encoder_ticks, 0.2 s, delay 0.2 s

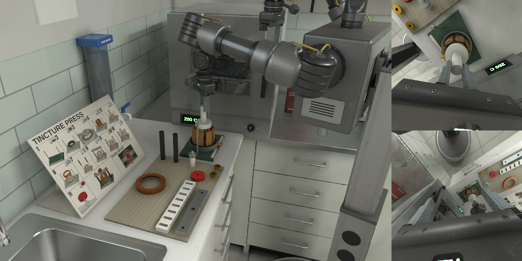R joints 141 7 -88 119 -67 47 -147, 316 -21 1386, 0 0 -100, 0 100 0, 110. L joints 102 4 -113 83 -69 14 54, 553 58 1106, 0 0 -100, 90 -44 0, 25. Torso joints 909. Base. Camera -175 1094 1650, 53 -71 -46, -80 -60 0
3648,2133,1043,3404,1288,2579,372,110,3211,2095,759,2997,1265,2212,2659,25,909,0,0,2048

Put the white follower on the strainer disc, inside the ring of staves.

3648,2132,1043,3403,1288,2579,371,110,3183,2091,748,2985,1280,2192,2652,0,909,0,0,2048
